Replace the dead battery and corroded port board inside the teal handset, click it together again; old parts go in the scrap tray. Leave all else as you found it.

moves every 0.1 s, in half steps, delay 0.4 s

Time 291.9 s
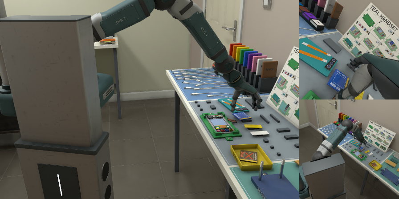C523 R595632528498600504599501515082t515498625i521595625m504595625e508514504

hold
R500512498
R500524498
R500528500
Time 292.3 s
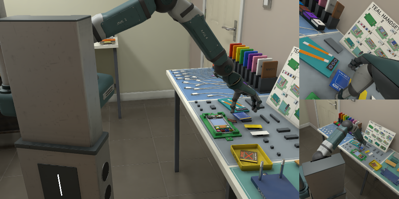C523 R595634529499600505599500515082t515498625i521595625m504595625e509517505

R500522500
R500514500
hold
hold
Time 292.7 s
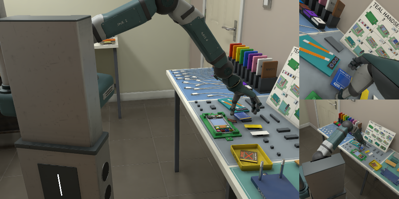C523 R595637529499600505599500515082t515498625i521595625m504595625e510518505

Rt500505500i500494500m500494500
Rt500511500i500488500m500488500
Rt500511500m500488500
Rt500511500i500489500m500488500
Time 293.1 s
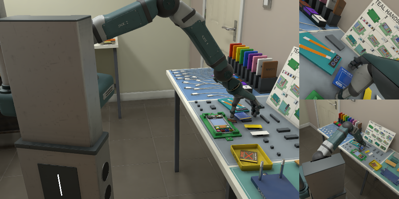C523 R595639529499600505599500515082t515498625i521595625m504595625e511521506

Rt500510500i500495500m500495500
Rt500503500i500495500m500495500
Rt500499500i500499500m500499500
Rt500503500i500497500m500497500
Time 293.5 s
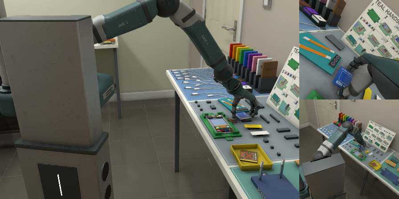C523 R595639529499600505599500515061t515508625i521584625m504584625e511520506

Rt500509499i500495499m500497499
Rt500510499i500494499
Rt500511499i500493499m500495499
R500494500i500493499m500494499
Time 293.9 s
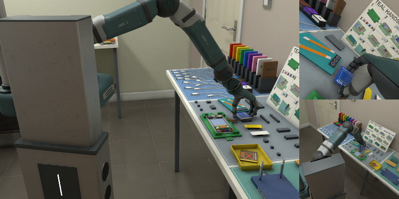C523 R595639529499600505599500515054t515510625i521580626m504580626e511520506

R498486500
R498478500
R500476500
R502476500
R500480500
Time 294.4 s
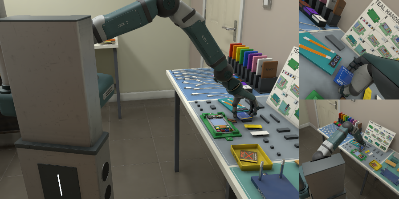C523 R595639529499600505599500515052t515512624i521578625m504580625e511520506

R500486500
R500494500
hold
hold
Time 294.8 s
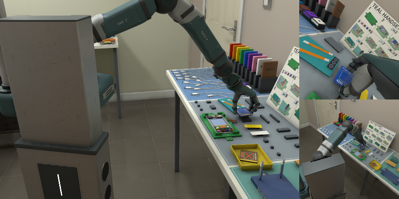C523 R595634529499600505599500515052t515512625i521578625m504579625e509517505

R489500496
R478498490500502500500
R463498484502504500500
R452498480502504502500
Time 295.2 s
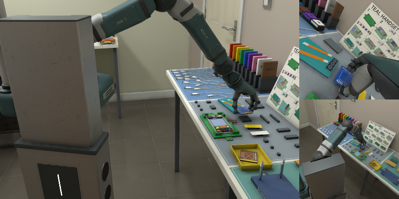C523 R595633529499600505599500515052t515512625i521578625m504579625e509516505

R439498474502506502500
R429496468502506502500
R423496467502508502500
R427498468502508502500
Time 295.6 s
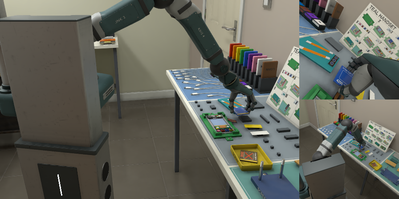C523 R590633526500600506599499513052t515512625i521578625m504579625e507513504

R436502473502506500500
R450508478502504500500
R471514487
R489520494500502502500
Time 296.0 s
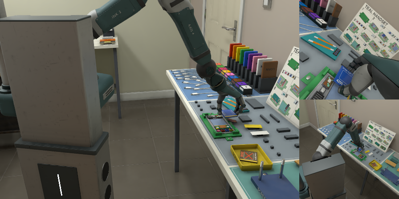C523 R575632520499600508600500508052t515512625i521578625m504579625e503505502

hold
hold
R500500500
R500500500
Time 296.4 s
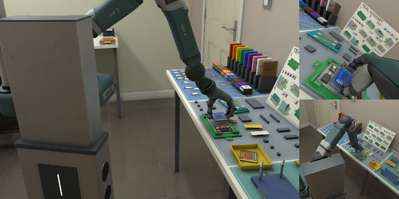C523 R566634516500600509600499506052t515512625i521578625m504579625e501502500

hold
R500504500
R500510500
R500512500
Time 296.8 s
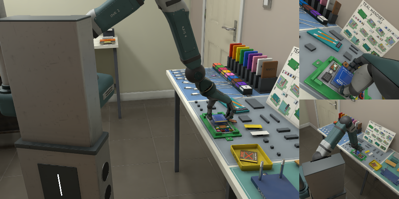C523 R566635516500600509600500505052t515512625i521578625m504579625e502503500

R500510500
hold
R500502500t500509500i500495500m500496500
Rt500503500i500498500m500499500
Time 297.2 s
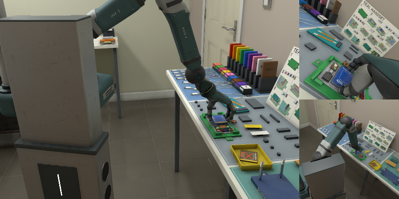C523 R566636516500600509600500505052t515512625i521578625m504579625e502504500

Rt500499500i500501500m500501500
Rt500497500i500503500m500503500
hold
hold
Rt500501500m500502500
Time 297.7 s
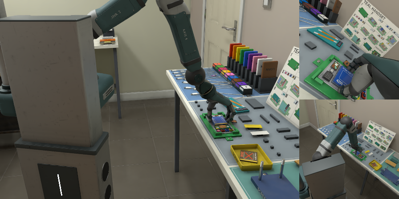C523 R566638516500600509600500505052t515511625i521578625m504579625e503505500

R500494500t500501500m500502500
R500488500t500505500i500495500m500495500
R500490500498498500500t500511500m500490500
R500494500t500512500i500495500m500493500
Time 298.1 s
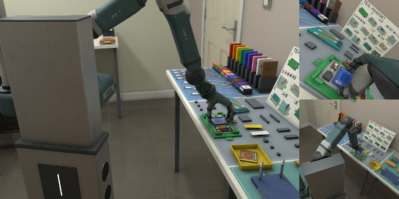C523 R566638516500600509600500505057t515509625i521581625m504581625e503505500

R500498500498496500500i500495500m500495500
Ri500495500m500497500
R498498500498498500500t500501499i500499500m500499500
R498498500498498500500t500504499i500498500m500498500
